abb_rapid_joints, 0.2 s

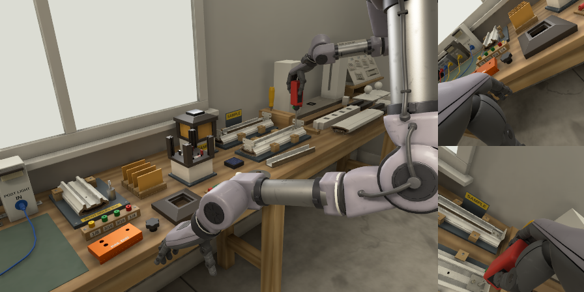R joints -18 59 107 28 -54 50, 429 -548 959, -1 0 -100, 91 -41 -1, 36, tips 22 22 124, 23 73 126, 5 72 125, -13 69 121, -32 67 110. L joints -19 14 95 13 -39 2, 355 356 745, 0 0 -100, -100 0 0, 96, tips 15 12 123, 26 -105 124, 5 -106 125, -16 -106 122, -40 -102 103. Torso joints 548. Base. Camera -19 795 1264, 50 -78 -37, -85 -53 -4
T_ROB_R: MoveAbsJ [-18.2,58.9,106.8,27.7,-54.4,49.8], vmax, fine, tool0;
T_ROB_R: g_MoveTo 35.7;
T_ROB_R: Set_thumb [22.2,21.7,124.3];
T_ROB_R: Set_index [22.8,72.9,125.8];
T_ROB_R: Set_middle [5.0,71.8,125.4];
T_ROB_R: Set_ring [-12.7,68.5,120.6];
T_ROB_R: Set_little [-32.2,67.0,109.8];
T_ROB_L: MoveAbsJ [-19.3,14.1,94.9,12.6,-38.5,1.9], vmax, fine, tool0;
T_ROB_L: g_MoveTo 96.0;
T_ROB_L: Set_thumb [15.0,12.0,123.1];
T_ROB_L: Set_index [25.9,-105.4,124.4];
T_ROB_L: Set_middle [5.0,-106.2,125.3];
T_ROB_L: Set_ring [-16.1,-106.3,121.7];
T_ROB_L: Set_little [-39.7,-102.0,103.2];
Set_torso [547.6];
Set_base [0.0,0.0,0.0];

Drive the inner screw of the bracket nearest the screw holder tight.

T_ROB_R: MoveAbsJ [-20.4,62.7,107.9,29.5,-52.4,52.0], vmax, fine, tool0;
T_ROB_R: g_MoveTo 21.1;
T_ROB_R: Set_thumb [18.1,52.6,113.3];
T_ROB_R: Set_index [20.6,53.3,120.5];
T_ROB_R: Set_middle [5.0,63.7,123.5];
T_ROB_R: Set_ring [-13.0,67.2,120.2];
T_ROB_R: Set_little [-31.9,66.9,109.8];
T_ROB_L: MoveAbsJ [-19.3,14.1,94.7,12.5,-38.3,1.9], vmax, fine, tool0;
Set_base [0.0,-0.1,0.0];
